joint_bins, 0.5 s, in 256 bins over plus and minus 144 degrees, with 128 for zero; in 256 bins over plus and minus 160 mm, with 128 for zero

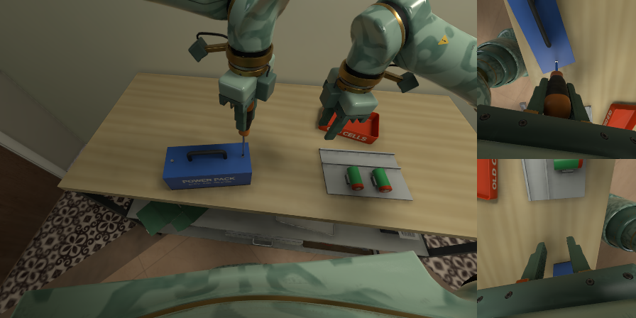R joints 81 54 -66 120 -141 131 106, 420 -244 191, 0 0 -100, -100 1 0, 34. L joints 125 2 -109 91 -88 87 110, 424 -47 233, 1 0 -100, 81 -58 1, 28. Torso joints 319. Base. Camera 141 -6 521, 54 -5 -84, -9 -100 0

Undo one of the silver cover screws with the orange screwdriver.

128 128 128 128 128 128 128 79 129 128 129 128 129 130 140 0 128 128 128 128
